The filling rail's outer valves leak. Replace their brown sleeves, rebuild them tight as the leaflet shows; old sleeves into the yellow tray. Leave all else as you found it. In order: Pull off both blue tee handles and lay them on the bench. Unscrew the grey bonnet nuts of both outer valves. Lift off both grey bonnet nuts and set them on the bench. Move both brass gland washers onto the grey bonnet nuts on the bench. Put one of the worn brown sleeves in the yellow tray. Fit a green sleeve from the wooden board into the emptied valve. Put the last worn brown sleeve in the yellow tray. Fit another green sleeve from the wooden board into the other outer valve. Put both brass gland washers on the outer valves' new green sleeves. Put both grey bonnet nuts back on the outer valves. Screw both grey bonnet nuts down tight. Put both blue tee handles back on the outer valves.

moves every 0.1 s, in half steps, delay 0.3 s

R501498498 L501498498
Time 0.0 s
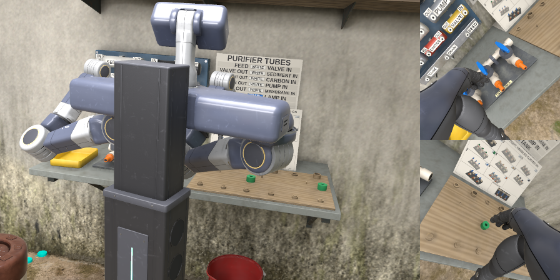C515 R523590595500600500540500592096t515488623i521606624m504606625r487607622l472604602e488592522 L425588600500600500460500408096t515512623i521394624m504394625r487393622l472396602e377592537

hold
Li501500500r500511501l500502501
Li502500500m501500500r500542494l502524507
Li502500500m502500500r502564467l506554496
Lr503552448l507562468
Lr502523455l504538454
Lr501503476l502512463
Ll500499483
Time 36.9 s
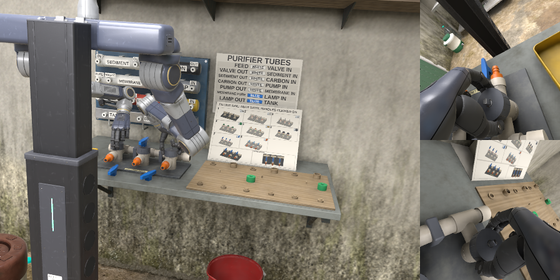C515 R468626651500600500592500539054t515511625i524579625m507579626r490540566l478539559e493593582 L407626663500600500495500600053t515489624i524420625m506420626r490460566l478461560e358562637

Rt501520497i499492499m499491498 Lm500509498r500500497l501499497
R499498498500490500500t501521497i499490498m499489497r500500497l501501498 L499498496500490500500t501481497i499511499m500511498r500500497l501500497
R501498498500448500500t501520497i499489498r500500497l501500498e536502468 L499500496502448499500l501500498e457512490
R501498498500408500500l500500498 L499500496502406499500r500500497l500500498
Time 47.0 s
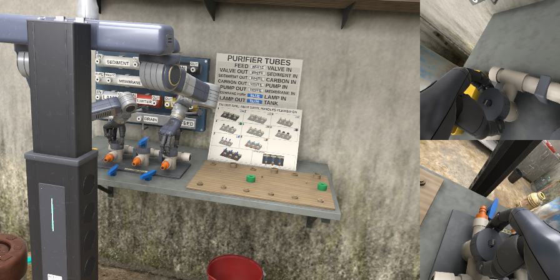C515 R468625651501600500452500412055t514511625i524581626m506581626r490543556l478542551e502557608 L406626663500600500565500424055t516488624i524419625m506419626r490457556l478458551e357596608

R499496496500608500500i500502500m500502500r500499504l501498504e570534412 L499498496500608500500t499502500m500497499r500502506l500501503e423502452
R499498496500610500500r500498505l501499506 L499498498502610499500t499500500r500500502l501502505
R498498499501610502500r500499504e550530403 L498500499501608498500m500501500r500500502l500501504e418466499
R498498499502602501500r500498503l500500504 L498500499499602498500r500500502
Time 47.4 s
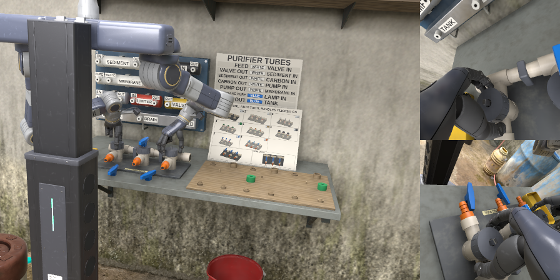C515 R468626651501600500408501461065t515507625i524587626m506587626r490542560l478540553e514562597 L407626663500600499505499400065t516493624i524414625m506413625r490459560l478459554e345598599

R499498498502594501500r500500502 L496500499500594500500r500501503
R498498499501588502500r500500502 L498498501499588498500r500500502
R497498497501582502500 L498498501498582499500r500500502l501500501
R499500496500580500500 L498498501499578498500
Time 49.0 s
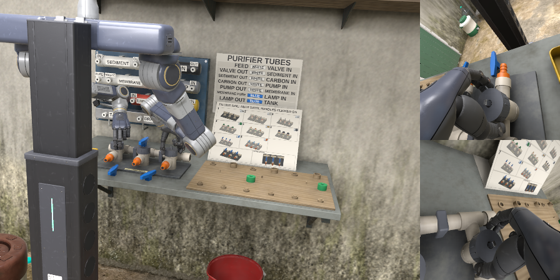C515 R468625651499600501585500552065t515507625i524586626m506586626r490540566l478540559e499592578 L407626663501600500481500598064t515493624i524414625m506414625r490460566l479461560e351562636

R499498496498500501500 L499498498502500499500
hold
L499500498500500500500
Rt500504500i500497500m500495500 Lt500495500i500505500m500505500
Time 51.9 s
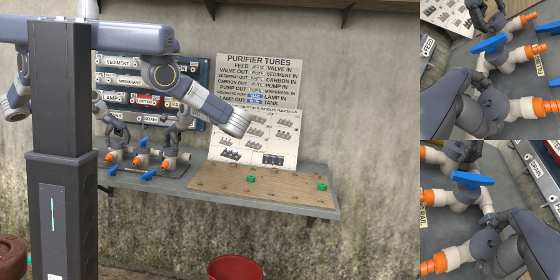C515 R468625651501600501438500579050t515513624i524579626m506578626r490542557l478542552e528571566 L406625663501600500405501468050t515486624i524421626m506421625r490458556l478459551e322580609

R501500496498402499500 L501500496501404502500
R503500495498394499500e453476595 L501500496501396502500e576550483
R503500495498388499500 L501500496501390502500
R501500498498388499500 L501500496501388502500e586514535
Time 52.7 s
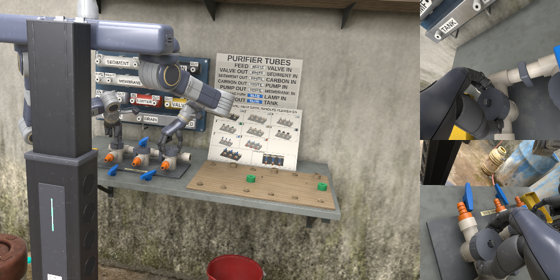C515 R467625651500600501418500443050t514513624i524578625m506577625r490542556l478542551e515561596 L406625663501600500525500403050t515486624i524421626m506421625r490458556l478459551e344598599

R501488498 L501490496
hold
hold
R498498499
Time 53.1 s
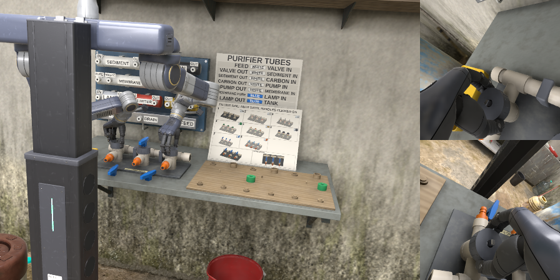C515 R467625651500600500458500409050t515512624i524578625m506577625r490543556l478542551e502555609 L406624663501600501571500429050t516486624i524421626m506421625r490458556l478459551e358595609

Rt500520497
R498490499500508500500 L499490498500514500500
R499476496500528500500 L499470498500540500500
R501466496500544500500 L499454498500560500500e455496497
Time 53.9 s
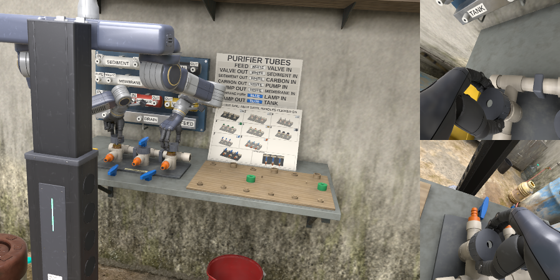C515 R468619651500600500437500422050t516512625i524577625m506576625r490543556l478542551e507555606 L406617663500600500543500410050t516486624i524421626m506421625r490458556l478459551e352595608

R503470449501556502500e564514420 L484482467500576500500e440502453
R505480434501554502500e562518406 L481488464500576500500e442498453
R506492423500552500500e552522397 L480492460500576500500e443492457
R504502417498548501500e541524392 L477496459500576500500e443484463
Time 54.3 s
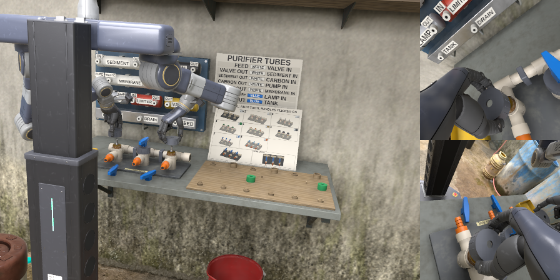C515 R468611646501600500411501455050t515512625i524577625m506576625r490543556l478542551e520555594 L404610659500600500485500401050t516486624i524421626m506421625r490458556l478459551e339595602

R503512420498542501500e528526393 L475498457500576500500
R501526427500536500500e516528399 L474500454498576501500
R502540437501530502500e506528408 L472502450498576501500
R502552449499524502500 L469510445498576501500
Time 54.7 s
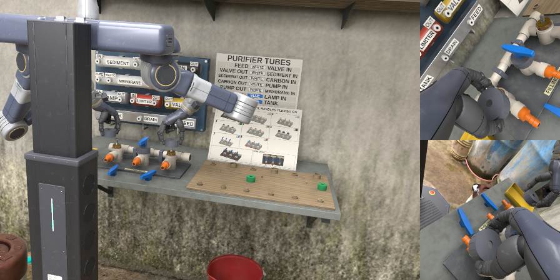C515 R469610629501600500400501493050t515512625i524577625m506576625r490543556l478542551e532559571 L400609650500600501432500426050t516486624i524421626m506421625r490458556l478459551e326593592

R501564462498518501500 L467524439498576501500
R501568477500512500500 L468548443498572501500
R501564489500506500500 L474578454498562501500
R499558496e488518495 L482596468498546501500
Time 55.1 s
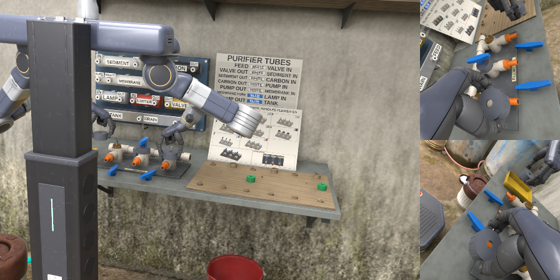C515 R470620616500600500401500515050t515512625i524577625m506576625r490543556l478542551e534566550 L394610638500600501403500476050t516486624i524421626m506421625r490458556l478459551e316587587

R499552498 L491594484498526501500
R499544498 L496582495500510500500t500481497r500499500
R501536498 L498568499
R501530498 L498552499501500502500
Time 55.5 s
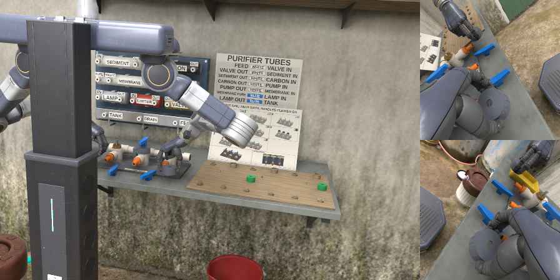C515 R470634614500600500402500519050t515512625i524577625m506576625r490543556l478542551e530572545 L389628630501600500401501517050t516486624i524421626m506421625r490458556l478459551e314587581

R499522498 L499536496
R498514499 L499522498
R499506498
L499502498
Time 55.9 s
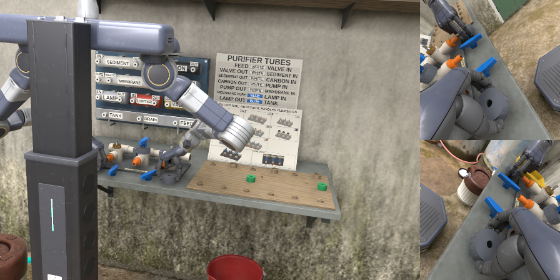C515 R470642614500600500402500519050t515512625i524577625m506576625r490543556l478542551e528576544 L389642630500600500402500520050t515486624i524421626m506421625r490457556l478459551e317590578

hold
hold
Rt500511499i500495499m500494498 L499502498500498500500t501489499i499506499m500505499
R500500500502498499500t500501500i500499500m500499500 Lt500499500i500501500m500501500
Rt500499500i500501500m500501500 L500502500500498500500t500501500i500498500m500499500
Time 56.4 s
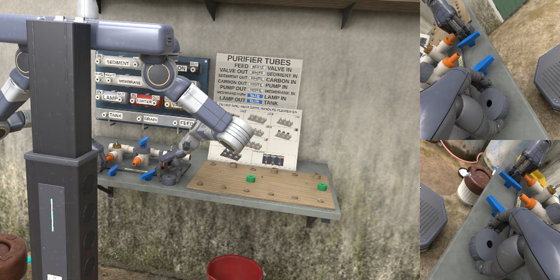C515 R470643614500600500402500519050t515512624i524577625m506576625r490543556l478542551e527576544 L389644629500600500402500519050t515486624i524421625m506421625r490457556l478459551e317591578

R500500500500496500500t500498500i500503500m500503500 L498502501500496500500t500502500i500497500m500497500
Rt500497500i500504500m500504500 L498502499500496500500t500503500i500496500m500496500
R499496498500498500500t500494500i500508500m500509500r500499502l500499501 L499496498500496500500t500505500i500494500m500494500r500501502l500501501
R499476496500498500500t500496500r500498504l501498503 L499474498t500504500r500503503l500501503
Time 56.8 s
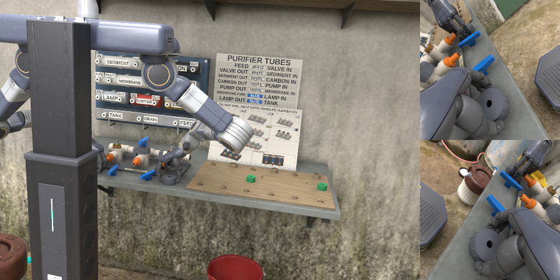C515 R470643614500600500402500518053t515509624i524578625m506577625r490543556l478542551e527576545 L389644630500600500402500518054t515489624i524419625m506420625r490457556l478459551e317591577

R499450498t499500500r500499503l501498506 L499450498i499498500r500503504l501503504
R499424502t500502500i499501500r500499506l500499504e521468508 L502424501r500501506l501501505
R499408511500502500500e524462518 L505408511500502500500r500500505
R496408537t500501500l500500502e520464544 L516406533r500500504l500500502
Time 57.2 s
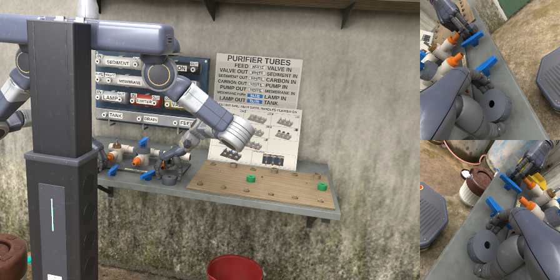C515 R470640614500600500401500516066t515505625i524586625m506586625r490541559l478540553e528576545 L389640630500600500401500516064t515493624i524413625m506414625r490459559l478460553e317591577

R494418564500502500500r500500502e511468572 L530416558500502500500l500500502e504466603
R494448590r500500502e500476592 L543448581498504501500r500500502e520462615
R492478605500502500500l500500501e486486598 L550480596l500500502e537466610
R492494598500504500500r500500502e479490590 L548494590502502499500e544470589
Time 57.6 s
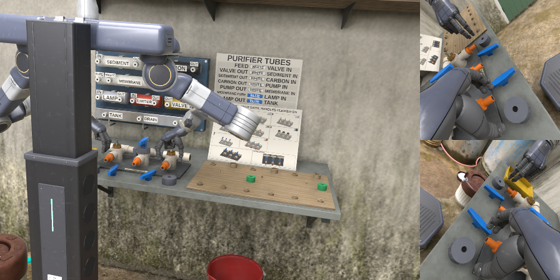C515 R470620620500600500401500517065t515507624i523587625m506587625r490541563l478540557e533568550 L392621635500600500401500517064t515493624i523414625m506414625r490460564l479461557e315587586

R493498581l501500501e476492574 L540498576e542474569
R494498562e477494557 L532498557
R495498547e482494543 L523498543502500499500
R497498526l500499501 L513498521
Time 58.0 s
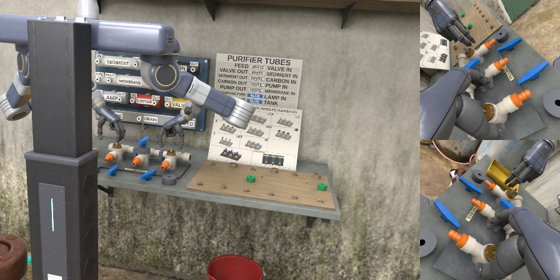C515 R468616642500600499402500519065t515507624i523587625m506587625r490541566l478540559e530564571 L402616655500600499402500519064t515493624i523414625m506414625r490460566l479461559e321579609

L504500505
hold
R501500496
hold
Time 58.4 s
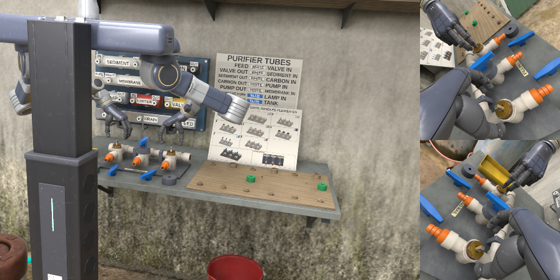C515 R467616651500600500402500519065t515507624i523587625m506587625r490541566l479539560e527562580 L406616663500600500402500519064t515493624i523414625m506414625r490460566l478461559e327575618

hold
Li500499500
Lt500504501i498494501m499511498
L499498498t500511500i495487500m499533480
Lt500516499i494486499m500540461
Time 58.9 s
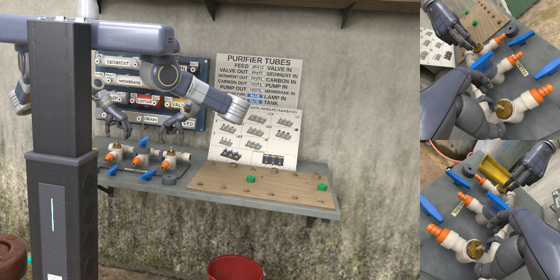C515 R468616651500600500402500519065t515507624i523587625m506587625r490541566l479539560e527562580 L406616663500600500402500519064t515493624i523414625m506414625r490460566l478461559e327575618

Lt501515498i494487497m501529458
Lt500509498m501511473
Li498496499
Lm500501494
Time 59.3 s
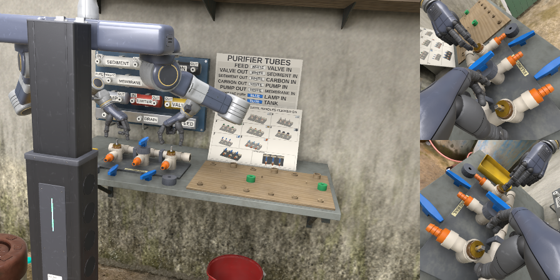C515 R467616651500600500402500519065t515507624i523587625m506587625r490541566l479539560e527562580 L406616663500600500402500519066t515506624i518400625m505452596r490460566l478461559e327575618

Lm500500495
hold
hold
hold
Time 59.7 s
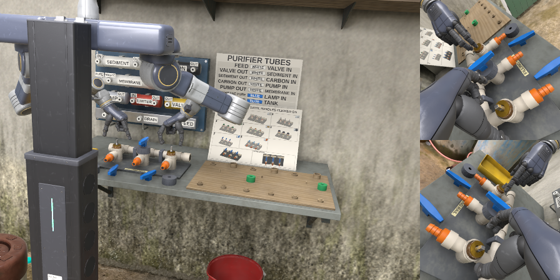C515 R467616651500600500402500519065t515507624i523587625m506587625r490541566l479539560e527562580 L406616663500600500402500519072t515512623i515394624m506457577r490460566l478461559e327575618

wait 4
Rt500498500i499503500m500493498
Rt500492501i497510501m499474488
Rt500485500i494514500m499462469
Rt500484498i494515498m500466457
Rt500489498i495509498m501482466
hold
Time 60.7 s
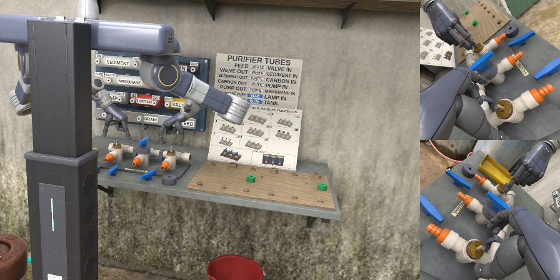C515 R467616651500600500402500519065t515504625i522591626m506577622r490541566l479539560e527562580 L406616663500600500402500519072t515512623i515394624m506457574r490460566l478461559e327575618

Rm501498493
Rm500500495
hold
Rm500501498
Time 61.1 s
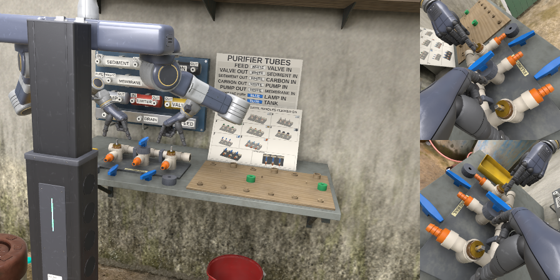C515 R467616651500600500402500519071t515488623i516605624m506543579r490541566l479539560e527562580 L406616663500600500402500519072t515512623i515394624m506457574r490460566l478461559e327575618

hold
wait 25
R499512498500502500500t500511502i499487502 L498512499t500487502i499506502
R499524498t500516501i499482498 L498524499t501484501i500512502
R500528500t500515499i500484496 L499530498t500484497
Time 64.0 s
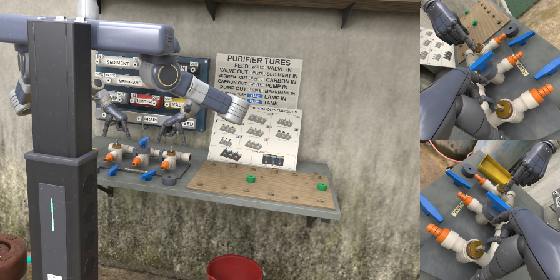C515 R467616651500600500402500519072t515488623i516605624m506543574r490541566l479539560e527562580 L406616663500600500402500519072t515512623i515394624m506457574r490460566l478461559e327575618

R500528500t500510494i500488487 L500528500t500488490i500511497
R499528498t500510487i501489485 L499526498t501488484i500510492
R501524498t501510484i501491488 L499524498t501491486i500512485
R501520498t501508489i501497494 L499520498i501511485
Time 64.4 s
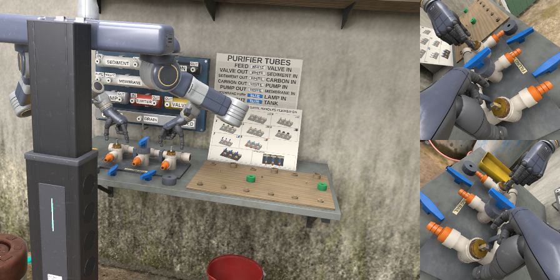C515 R468620651500600500402500520048t515502624i515588623m506543574r490541566l479539560e526565580 L406620663500600500402500519051t515497624i515405626m506457574r490460566l478461559e328577617

R499516498t500505494i500499499 L501516498t499498498i500502499
R500512500i500498500r500500499l500500499e497500505 L499512498t500494498i500502502m500500498r500500499l500500499
R500508500t500506499i501494499m500500497r500500497l500501498 L499508498t501489498i501507501m500500497r500500497l501500497
Rt500501499i500499500m500500501r500499500l500501500 Lt501488497i501512496m500500497
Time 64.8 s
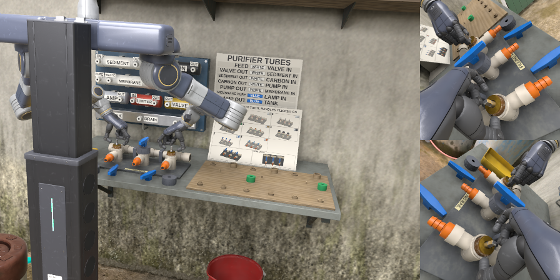C515 R468626651500600500402500520030t516515609i516576608m506543574r490541566l479539560e524568579 L406626663500600500402500519031t516484607i516421612m506457574r490460566l479461559e329579615

Ri500502500m500500501r500500501l500500501 Lm500500497r500500497l501499497
Li500503499m500500497r500500497l501499498
Lt501490499i502507493m500500497l500500498
R499498498501500502500 Lt501491499i501506494m500500497r500500497l500500498
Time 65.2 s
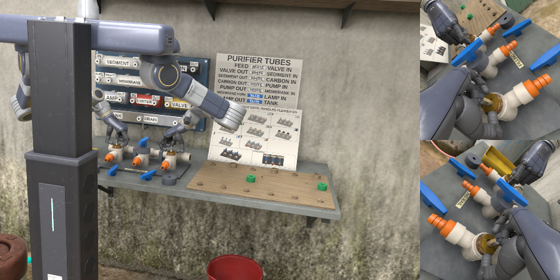C515 R468628651500600500402500520023t516520607i517573607m506543573r490540565l478539559e524568580 L406628663500600500402500519018t517475605i516428612m506457571r490460563l479461557e330580615

Lt501493499i501504495m500500497l500500498
Lt501495499i500502499m500500497r500500497l500499498
Lt501496499i500501500m500499498r499499499l500499499
Lt501497499m500499501l500499501
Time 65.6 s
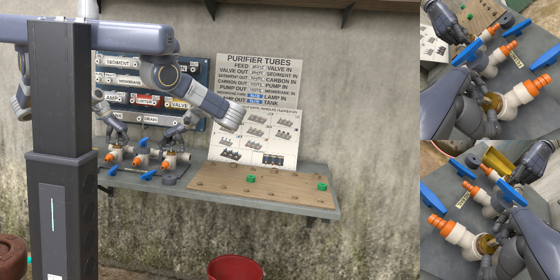C515 R468628651500600500402500520027t516518606i516576607m506543574r490540566l478539560e524568579 L406628663500600500402500519015t516473606i517429608m506456568r491460560l479460554e330580615

Lm500500503r500499502l500500502
Lt501498499i500501499m500501504r500500503l500501503
Lm500501503r500500503l500501503
Lt501498500m500500503r500500503
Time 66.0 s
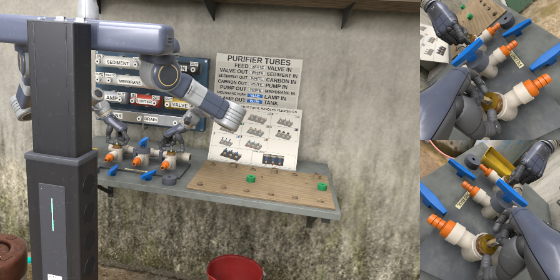C515 R468628651500600500402500520027t516518606i516576607m506543574r490540566l478539560e524568579 L406628663500600500402500519016t516472606i517428608m506456565r490459558l479459553e330580615

Ll501500502
Lt500499500m500500501r500500501l501500500
Lt500500499i500500501m500500499r500500499l500500499
Lt500501500i500498500r500500498
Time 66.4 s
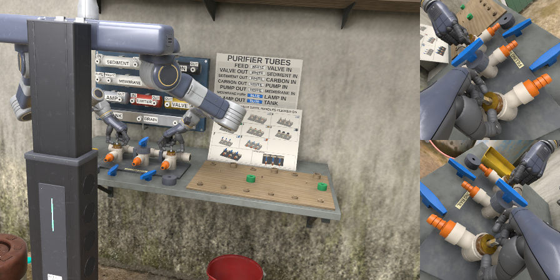C515 R468628651500600500402500520027t516518606i516576607m506543574r490540566l478539560e524568579 L406628663500600500402500519016t517473606i517428608m506457570r490459562l478460556e330580615

Lt500503500i500497500
Lt500504501i500496499m500500499
Lt499509501i499494501m500500501r500500501l500500501
Lt499508501i499496500m500500503r500500502l500500502
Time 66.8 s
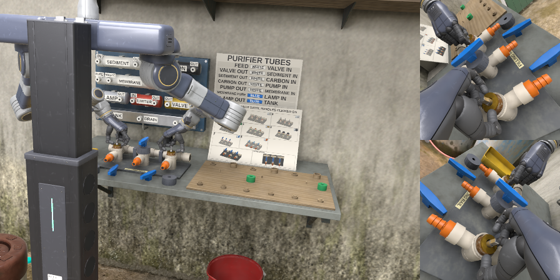C515 R468628651500600500402500520027t516518606i516576607m506543574r490540566l478539560e524568579 L406628663500600500402500519017t516474606i517427608m506456570r490459562l478460556e330580615

Ll501501502
Lt500503500m500500504r500500502l501501502
Lm500500504r500500502l500500502
Lm500500504r500500502l500500502
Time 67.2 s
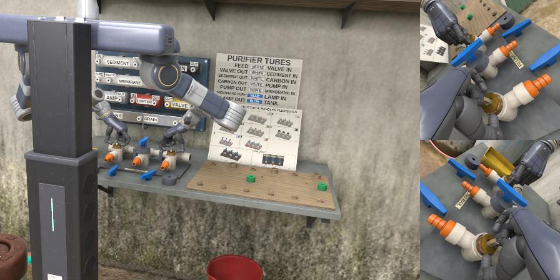C515 R468628651500600500402500520027t516518606i516576607m506543574r490540566l478539560e524568579 L406628663500600500402500519028t516482607i516421608m506457571r490459563l478460557e330580615

Lm500499503
Lm500499500
Lm500500498r500501501
hold
hold
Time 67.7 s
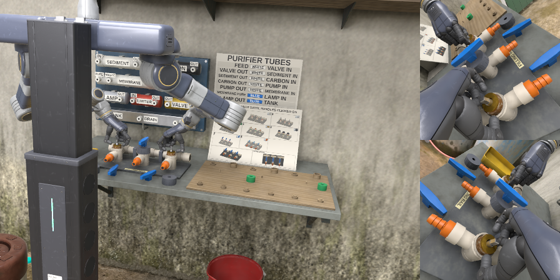C515 R468628651500600500402500520027t516518606i516576607m506543574r490540566l478539560e524568579 L406628663500600500402500519031t516484607i516421608m506456576r490459565l478461560e330580615

L503498495
hold
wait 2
Rt501508500i501492500 Lt501492500i501508500
Rt501511500i501488500 Lt502488499i502512500
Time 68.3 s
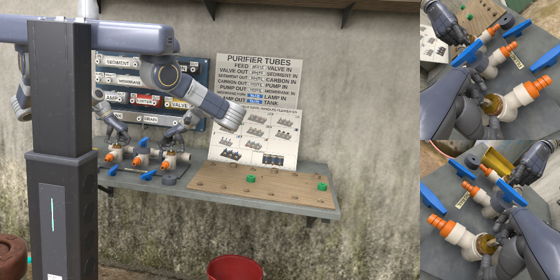C515 R468628651500600500402500520027t516518606i516576607m506543574r490540566l478539560e524568579 L407628663500600500402500519030t516484607i516421608m506457574r490460566l479461560e330580615

Rt501510500 Li501511500
Rt501505500i501495500 Lt501492500
Rt500496499i500499499m500500499r500500499l501500499 L501500498t499506500i500501500
Rt500498498i501497498m500500497r500500497l501500497 Lt499504499i501504498m500500499r500499499l500500499
R499502498 Lt499502499m500500497r500500497l501500497
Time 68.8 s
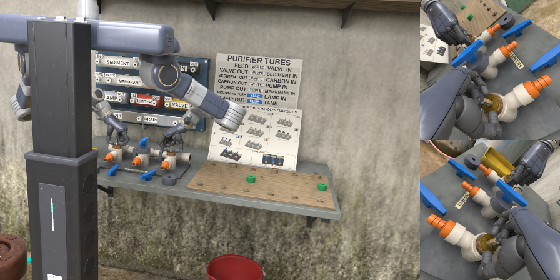C515 R468628651500600500402500520016t517524607i517568608m506543574r490540566l478539560e524568579 L407628663500600500402500519017t517475607i517431608m506457574r490460566l479461560e330580615

Rt500502499i501496499m500500497r500500497l501500497 Lt500498499i500504499m500500497
Ri500497500m500500497r500500497l500500497 Li500503499m500500497r500500497
Rm500500497 Li501504499m500500497r500500497l500500497
Ri500496499m500500497r500500497l500501498 Lt501498500m500500497r500500497
